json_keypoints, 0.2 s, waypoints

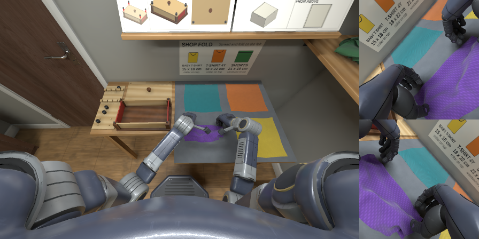R 441 -241 40, 0 0 -100, 96 29 0, 29, tips 15 24 124, 22 69 125, 4 68 125, -13 69 122, -28 71 109. L 447 -65 41, 0 0 -100, -95 30 0, 46, tips 14 -16 124, 22 -77 125, 4 -77 125, -12 -78 122, -27 -79 109. Base. Head 0 60. Camera 99 -1 724, 50 0 -87, 0 -100 0
{"right": {"points": [441.0, -240.1, 160.0, 417.5, -247.6, 40.0, 464.5, -233.5, 40.0], "thumb": [14.7, 24.4, 123.7], "index": [21.5, 68.6, 125.5], "middle": [3.8, 68.3, 125.1], "ring": [-13.1, 69.0, 121.8], "little": [-27.6, 70.8, 108.9]}, "left": {"points": [446.5, -65.2, 160.7, 415.2, -55.2, 40.7, 478.1, -75.1, 40.7], "thumb": [14.2, -16.2, 124.1], "index": [21.6, -77.0, 125.4], "middle": [3.6, -77.1, 125.4], "ring": [-12.4, -77.5, 121.7], "little": [-27.1, -79.1, 109.4]}, "base": [0.0, 0.0, 0.000], "head": [0.001, 1.048]}

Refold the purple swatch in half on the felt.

{"right": {"points": [437.5, -240.7, 156.6, 414.3, -248.1, 36.7, 460.6, -234.3, 36.6], "thumb": [14.7, 24.9, 124.2], "index": [22.1, 69.4, 126.0], "middle": [3.8, 68.4, 125.1], "ring": [-13.0, 69.1, 121.8], "little": [-27.5, 70.5, 108.8]}, "left": {"points": [443.0, -65.7, 157.6, 411.8, -55.7, 37.6, 474.2, -75.5, 37.6], "thumb": [14.8, -16.8, 124.0], "index": [21.5, -77.2, 125.4], "middle": [3.6, -77.2, 125.4], "ring": [-12.9, -77.2, 121.3]}}
